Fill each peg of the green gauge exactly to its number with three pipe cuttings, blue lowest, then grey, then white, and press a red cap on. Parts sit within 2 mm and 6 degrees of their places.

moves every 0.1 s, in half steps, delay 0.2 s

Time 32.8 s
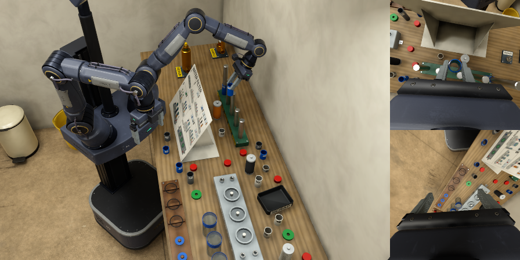C548 R459751474500600500565500576110e385694500 L542793597447584486474500597031e500715611

L500484602501508498500
L498488580501508498500
L498492547
hold
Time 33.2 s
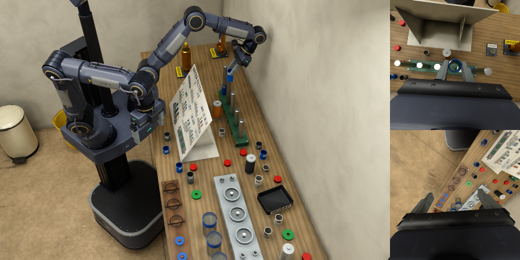C548 R459751474500600500565500576110e385694500 L543790618447584489481500598031e500716616

hold
hold
L496512499
L496524499499500502500
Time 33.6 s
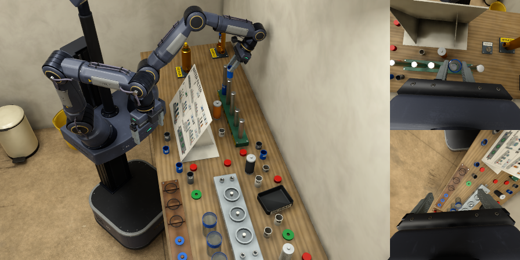C548 R459751474500600500565500576110e385694500 L543790620447584490482500598031e500717617

L496532499
L498532499
L498544499501500498500
L496562499e518520509
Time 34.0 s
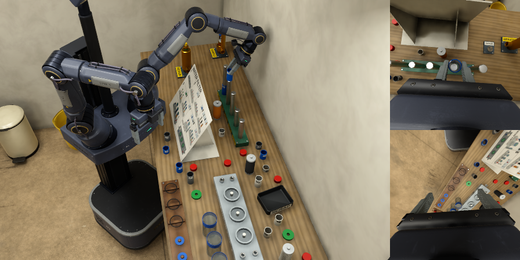C548 R459751474500600500565500576110e385694500 L543797620446584490482500598031e502719617

L496574499
L497574500
L497576500
L497576500
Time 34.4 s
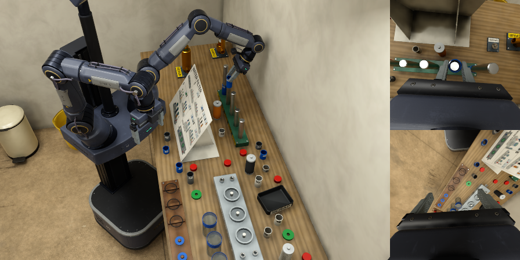C548 R459751474500600500565500576110e385694500 L543812619446584490482500598031e506723618

L497572500
L496572499
L497574500
L497572500
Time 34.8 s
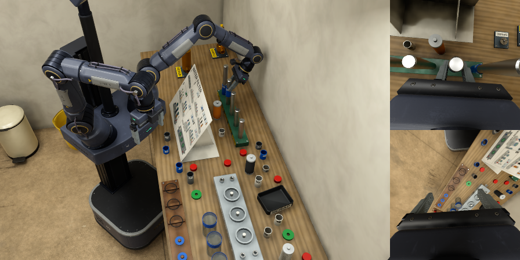C548 R459751474500600500565500576110e385694500 L543825620446584490482500598031e511730619

L497552500
L497526500500500500521
L496508499
hold
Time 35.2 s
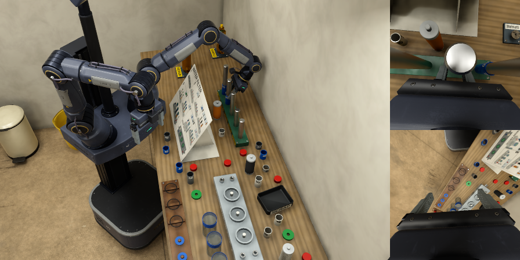C548 R459751474500600500565500576110e385694500 L543837620446584490482500598031e515737619

hold
hold
L498498499
hold
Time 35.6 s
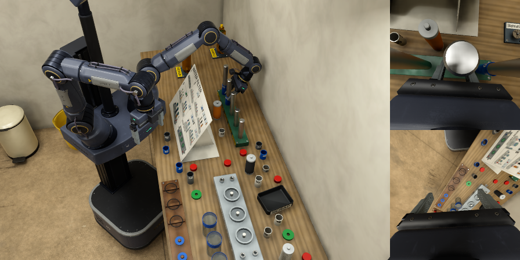C548 R459751474500600500565500576110e385694500 L543837620446583490482500598052e515737619

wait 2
L497468500
L497436500
L497404500
L496390499
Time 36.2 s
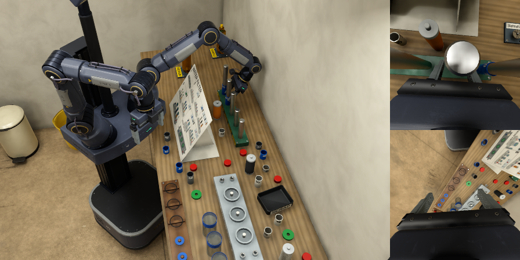C548 R459751474500600500565500576110e385694500 L543831620446584490482500598052e513733619

L498382499
L497384498
L493390489500500500500
L487400474500502497500
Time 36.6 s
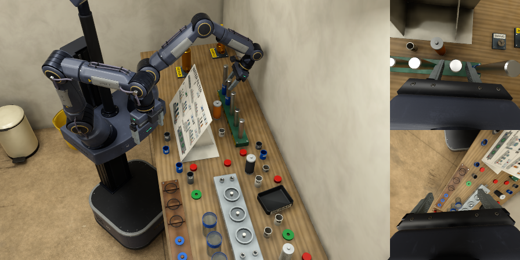C548 R459751474500600500565500576110e385694500 L543812619446584490482500598052e506722618

L477426446501506493500
L465452419503510490500
L457468402503514487500
L456474398501512486500
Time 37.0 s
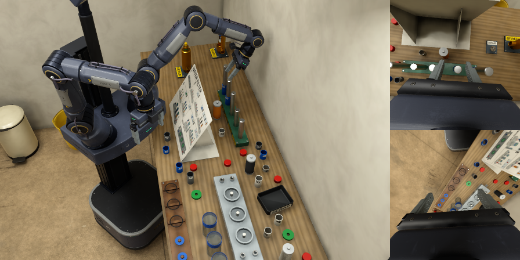C548 R459751474500600500565500576110e385694500 L539793609450586493485500599052e496712615

L457476397500512487500
L458476395500512487500
L458476395500512487500
L458476398500512487500
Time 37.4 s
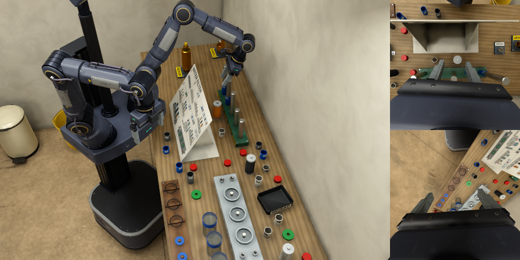C548 R459751474500600500565500576110e385694500 L531789591457590497493500600052e486704611

L457474397498512486500
L457474397498512486500
L456478394498512486500
L456482394498514486500
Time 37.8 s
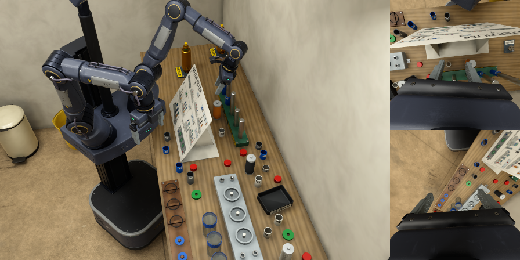C548 R459751474500600500565500576110e385694500 L523784570466594501502500600052e481701609

L456488391498514486500e511502473
L458496395498512486500
L459502394498512486500
L460510396497512488500
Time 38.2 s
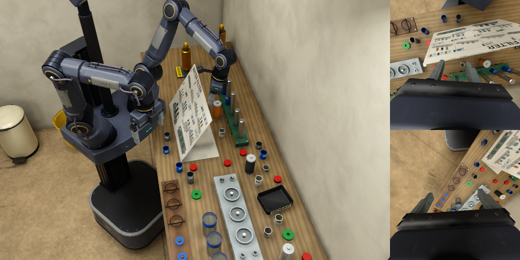C548 R459751474500600500565500576110e385694500 L515781548476597503512499599052e482701603

L460532402496512486500
L464554410497510488500
L466572417496510489500
L471580424497510490500
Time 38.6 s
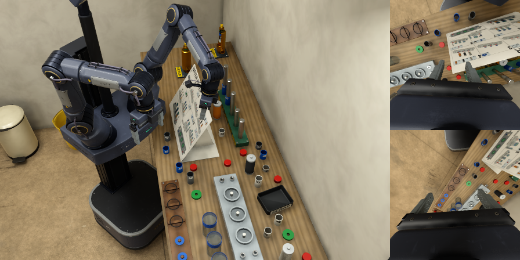C548 R459751474500600500565500576110e385694500 L507786527486599503520500598052e486703592

L473588435497508490500
L475592442496506492500
L477596446496506492500
L478602447496508492500
